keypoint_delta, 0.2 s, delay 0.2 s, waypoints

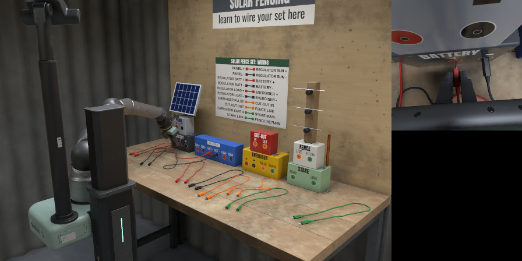R -124 581 2035, 36 87 34, 68 0 -73, 12. Base. Camera 630, 0 24 97, 100 1 0

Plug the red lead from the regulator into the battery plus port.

R516498514508500492492500508 B500500500
